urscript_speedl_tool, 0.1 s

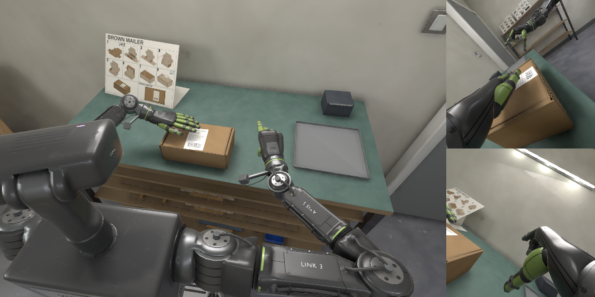R 118 598 600, -8 58 81, -5 -82 57, 69, tips 15 -12 123, 15 101 125, 6 43 74, -10 40 66, -21 39 60. L -199 702 714, 38 92 -6, -91 38 13, 30, tips 55 -104 74, 27 -144 97, 4 -153 102, -17 -144 98, -40 -123 85. Base. Camera 1564, -1 73 68, 100 2 0

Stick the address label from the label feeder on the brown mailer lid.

speedl(in_tool([0.000, 0.000, 0.000, 0.00, 0.00, 0.00]), a=5) # right
rq_move(71) # right
set_thumb([0.000, 0.000, 0.000]) # right
set_index([0.000, 0.000, 0.000]) # right
set_middle([0.000, 0.000, 0.000]) # right
set_ring([0.000, 0.000, 0.000]) # right
set_little([0.000, 0.000, 0.000]) # right
speedl(in_tool([0.014, -0.083, 0.090, -0.01, -0.02, -0.09]), a=5) # left
rq_move(175) # left
set_thumb([0.000, 0.000, 0.000]) # left
set_index([0.000, 0.000, 0.000]) # left
set_middle([0.000, 0.000, 0.000]) # left
set_ring([0.000, 0.000, 0.000]) # left
set_little([0.000, 0.000, 0.000]) # left
set_base([0.000, 0.000, 0.00])
